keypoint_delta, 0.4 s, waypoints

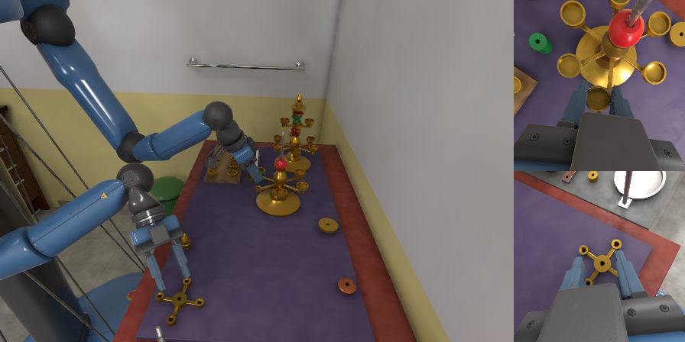R -167 512 380, 40 74 -54, -81 0 -59, 44. L 4 461 710, 43 88 19, 38 1 -92, 34. Base. Camera 596, 1 54 84, 100 -2 0

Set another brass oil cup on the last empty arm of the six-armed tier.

R500500500 L515497485487501528514501466 B500500500
